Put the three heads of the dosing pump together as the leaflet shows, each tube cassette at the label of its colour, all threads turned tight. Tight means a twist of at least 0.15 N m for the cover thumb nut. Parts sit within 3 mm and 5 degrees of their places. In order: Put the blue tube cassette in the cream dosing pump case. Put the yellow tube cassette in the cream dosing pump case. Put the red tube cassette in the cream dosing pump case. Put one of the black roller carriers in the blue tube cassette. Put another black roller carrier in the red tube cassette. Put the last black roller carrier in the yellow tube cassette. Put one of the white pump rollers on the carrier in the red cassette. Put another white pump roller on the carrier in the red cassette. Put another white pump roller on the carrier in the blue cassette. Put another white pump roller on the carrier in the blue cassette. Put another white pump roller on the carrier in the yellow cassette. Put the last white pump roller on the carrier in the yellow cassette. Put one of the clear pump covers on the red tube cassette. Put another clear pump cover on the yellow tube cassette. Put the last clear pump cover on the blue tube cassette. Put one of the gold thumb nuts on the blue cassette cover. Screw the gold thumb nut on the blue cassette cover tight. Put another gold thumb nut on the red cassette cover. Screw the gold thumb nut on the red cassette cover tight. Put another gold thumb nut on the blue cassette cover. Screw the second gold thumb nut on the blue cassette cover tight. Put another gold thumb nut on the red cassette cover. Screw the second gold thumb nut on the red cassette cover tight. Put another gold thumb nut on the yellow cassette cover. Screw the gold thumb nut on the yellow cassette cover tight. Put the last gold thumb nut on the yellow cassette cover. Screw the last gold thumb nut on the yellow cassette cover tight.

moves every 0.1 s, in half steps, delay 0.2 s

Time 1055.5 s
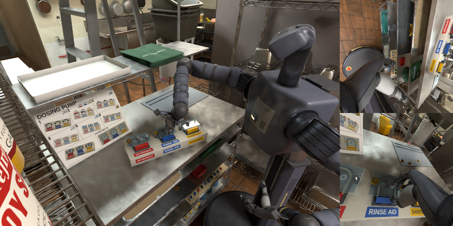C534 R493664457486599499489499599030t515525625i524569626m508572621r488559622l479539560e516593505 L579677371496505600551414506096t515512623i521394624m504394625r487393622l472396602e674651340

Rm498515503r500497500
Rm496515503
Rm495515503
Rm495515503
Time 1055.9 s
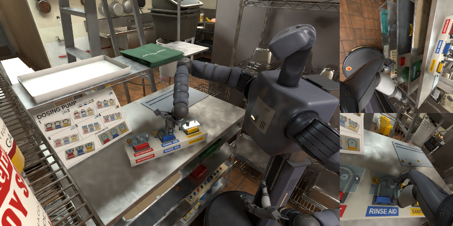C534 R493664456486599499488500599032t515525625i523570626m507575622r488556623l479539560e516593505 L579677371496505600551414506096t515512623i521394624m504394625r487393622l472396602e674651340

Rm495514502
hold
Rm496514502
R504504507499492498500
R508504505499478498500m497514502
R510504505500466500500m498514502
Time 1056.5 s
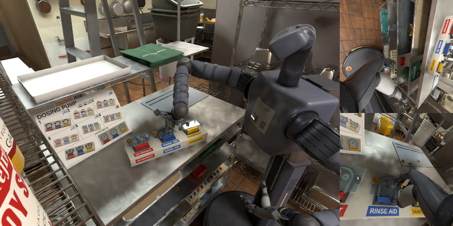C534 R493664456486599498483500599034t515524625i523572626m506575622r488556623l479539560e516593506 L579677371496505600551414506096t515512623i521394624m504394625r487393622l472396602e674651340

R512504504500462500500m500514502
R514504503500462500500m501514502
R513504506499462498500m502514502
R511504507499460498500m503513501e517490532
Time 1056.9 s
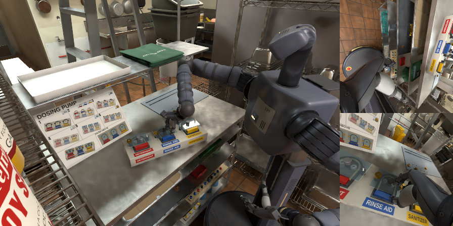C534 R495664456487599495459499591035t515524625i524570626m506579623r488556623l479539560e518592510 L579677371496505600551414506096t515512623i521394624m504394625r487393622l472396602e674651340

R512502504498460501500m502509498e518488529
R513500502498462501500m500507497r500500501
R512500500500462500500m499506497
R511500503500462500500m499502498
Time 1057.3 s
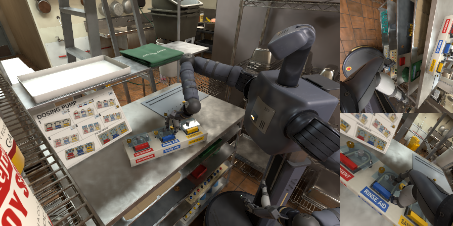C534 R498665456489599491434500575042t515524625i524569626m509595622r488555622l479539560e522590516 L579677371496505600551414506096t515512623i521394624m504394625r487393622l472396602e674651340

R512500504500460500500m498500501
R512500504498460501500m498499502
R512500504498462501500e533496543
R510500505500462500500m499499502r500499500e535496542
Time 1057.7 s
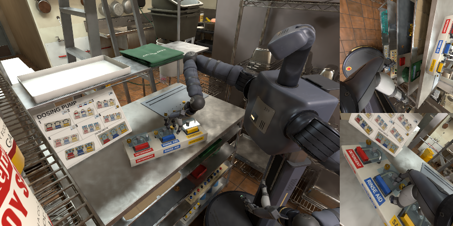C534 R500665457492599488415500552043t515524625i524569626m506597622r488554623l479539560e527590525 L579677371496505600551414506096t515512623i521394624m504394625r487393622l472396602e674651340

R509500506500462500500r500498500e540502546
R510500508500462500500e546514552
R510500508500462500500m499500501e551526556
R507500507500470500500m499500501
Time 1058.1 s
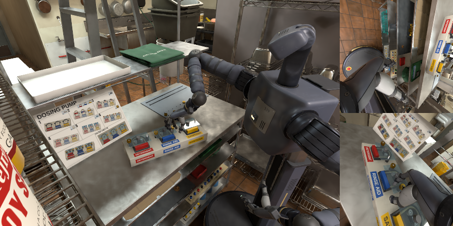C534 R503665458497599487402500522043t515524625i524569626m505596624r488552623l479539560e536591534 L579677371496505600551414506096t515512623i521394624m504394625r487393622l472396602e674651340

hold
hold
hold
hold
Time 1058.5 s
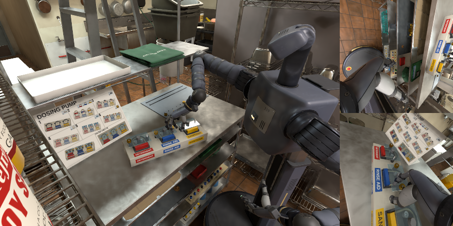C534 R504665459498599486401500512043t515524625i524569626m504596625r488552623l479539560e541594539 L579677371496505600551414506096t515512623i521394624m504394625r487393622l472396602e674651340

Rm499493501r500507500
Rm499487501
Rm499486500r500507500
Rm500485498r500507499
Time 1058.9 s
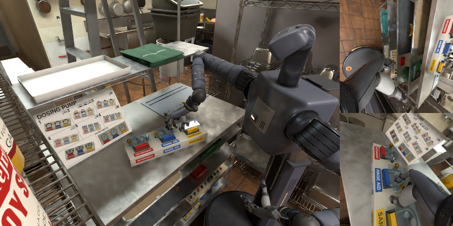C534 R504664459498599486401499513039t515524625i524569626m504588626r488555622l479539560e541594539 L579677371496505600551414506096t515512623i521394624m504394625r487393622l472396602e674651340

Rm500485498r500507499
Rm500485497r500507499
Rm500490498r500508500
Rm499498500r499510502
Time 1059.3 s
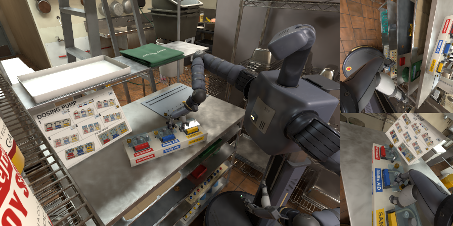C534 R504664459498599486401499512033t515525625i524569626m504577624r489557619l479539560e541594539 L579677371496505600551414506096t515512623i521394624m504394625r487393622l472396602e674651340

Rm499506502r498514504
Rm498514502
R498502504500500500500m498515502r497514504
Rm498515501r497514504
